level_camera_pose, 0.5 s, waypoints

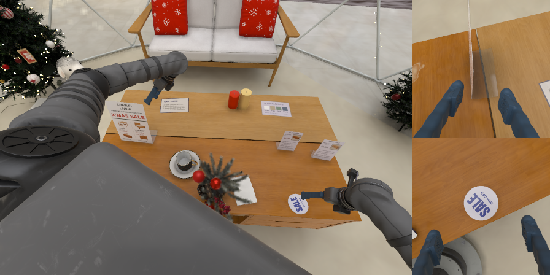R 460 712 172, 7 98 19, 94 0 -33, 110. L -274 597 640, -62 78 1, 33 25 91, 50. Camera 1415, 0 83 56, 100 0 0
R615678293507598519594500467110 L432649410438578501533525591050

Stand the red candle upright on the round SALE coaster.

L423655408441580489512521597050
